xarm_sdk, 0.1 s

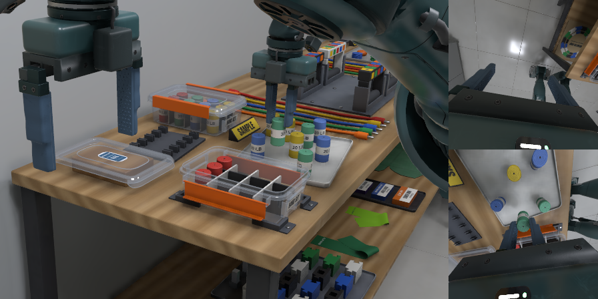R 445 -188 860, 0 1 -100, -100 0 0, 26. L 396 380 1000, 0 0 -100, 0 -100 0, 110. Base. Camera 3 802 1213, 46 -81 -36, -86 -50 4
right.set_servo_cartesian([445.4, -187.6, 860.5, 180.0, 0.8, -89.9])
right.set_gripper_position(199)
left.set_servo_cartesian([396.4, 380.1, 1000.4, -180.0, 0.0, 0.1])
left.set_gripper_position(850)
base.move(0.0, 0.0, 0.0)

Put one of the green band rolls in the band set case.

right.set_servo_cartesian([448.3, -155.6, 880.3, 179.9, 0.8, -89.9])
right.set_gripper_position(162)
left.set_servo_cartesian([396.5, 380.2, 1000.3, -180.0, 0.0, 0.1])
base.move(-0.1, -0.1, 0.0)
